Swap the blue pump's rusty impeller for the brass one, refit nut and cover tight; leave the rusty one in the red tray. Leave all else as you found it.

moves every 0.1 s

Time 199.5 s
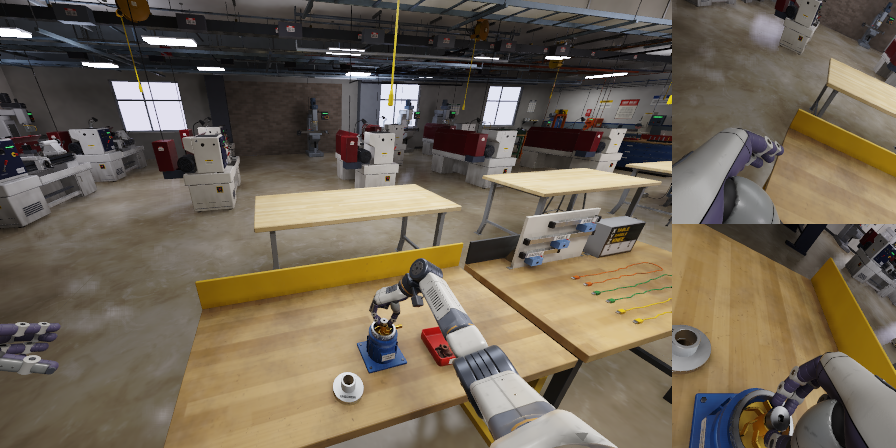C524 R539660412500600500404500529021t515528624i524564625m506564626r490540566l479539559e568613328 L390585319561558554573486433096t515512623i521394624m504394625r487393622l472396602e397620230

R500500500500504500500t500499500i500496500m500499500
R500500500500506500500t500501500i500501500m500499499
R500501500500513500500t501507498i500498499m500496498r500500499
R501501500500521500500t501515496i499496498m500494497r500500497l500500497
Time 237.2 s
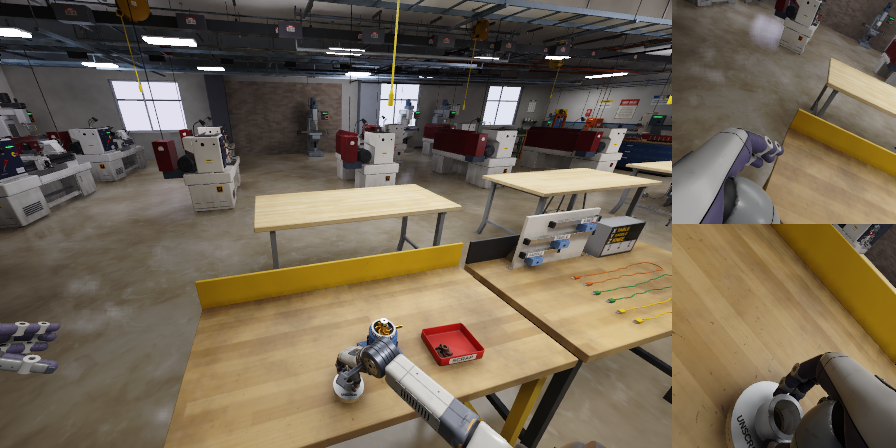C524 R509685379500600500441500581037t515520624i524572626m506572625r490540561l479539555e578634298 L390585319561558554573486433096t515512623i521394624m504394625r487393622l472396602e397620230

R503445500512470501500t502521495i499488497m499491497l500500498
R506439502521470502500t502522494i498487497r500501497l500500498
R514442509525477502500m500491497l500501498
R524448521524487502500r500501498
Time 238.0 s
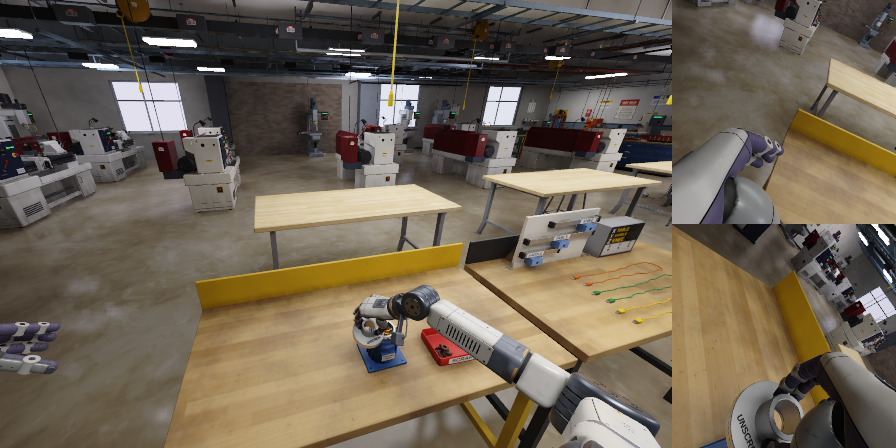C524 R526650398497597525412486545036t515521624i524572626m506571625r490541557l479541552e598608312 L390585319560558554573486433096t515512623i521394624m504394625r487393622l472396602e397620230

R527488533481483495500e460495542
R523490528484480496500r500502499e452494542
R522496525489478497500
R517504519494480498500
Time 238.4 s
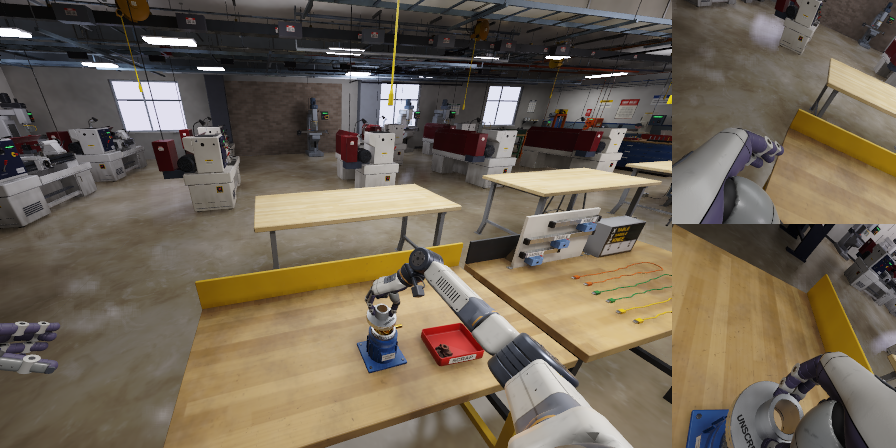C524 R536647409500600502402499522036t515521624i524572626m506571625r490543556l478541551e581604328 L390585319560559554573486433096t515512623i521394624m504394625r487393622l472396602e397620230

R510510511498485499500
R504511504499491500500
hold
hold
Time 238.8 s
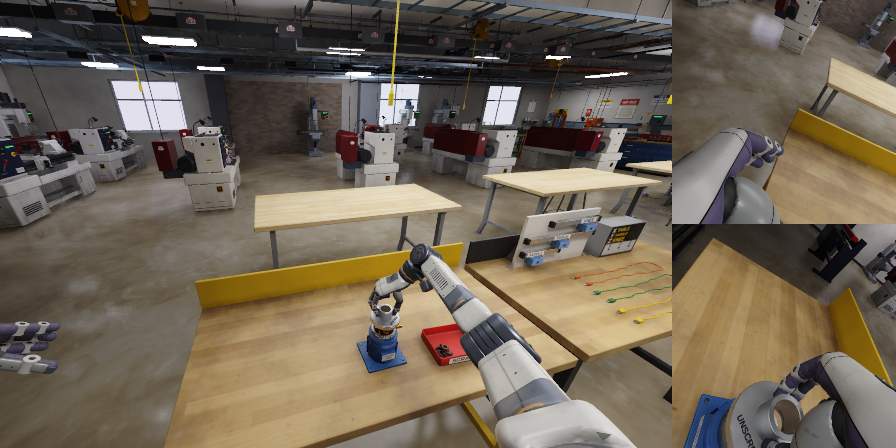C525 R539651411499600499400500507036t515521624i524572626m506571625r490543556l478541551e573601334 L390585319560559554573486433096t515512623i521394624m504394625r487393622l472396602e397620230

R500499499501500499500
hold
hold
hold
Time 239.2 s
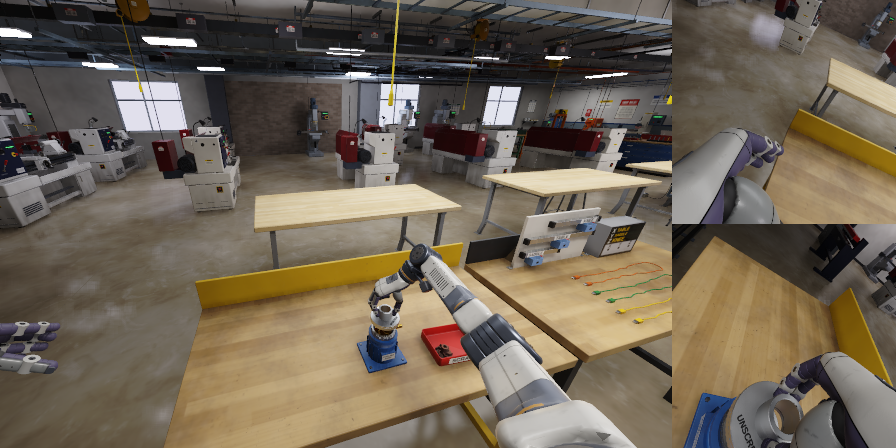C524 R539651412500600500400500507036t515521624i524572626m506571625r490543556l478541551e573601333 L390585319561558554573486433096t515512623i521394624m504394625r487393622l472396602e397620230

Re496504500
Re491508499
Re487510499
Re486510500
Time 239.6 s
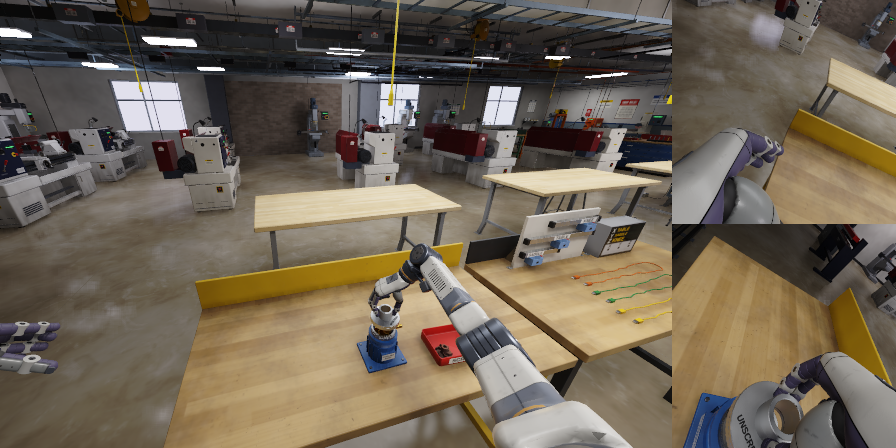C524 R539650412500600500400500507036t515521624i524572626m506571625r490543556l478541551e570603333 L390585319561558554573486433096t515512623i521394624m504394625r487393622l472396602e397620230

Re485510500
Re485509500
Re486506501
hold
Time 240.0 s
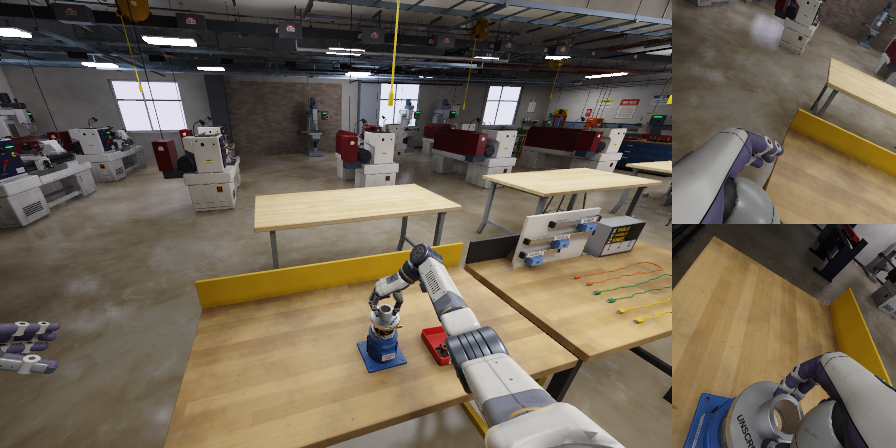C524 R539651411500600500400500507036t515521624i524572626m506571625r490543556l478541551e564607333 L390585319561558554573486433096t515512623i521394624m504394625r487393622l472396602e397620230

hold
Rt501521495
hold
hold
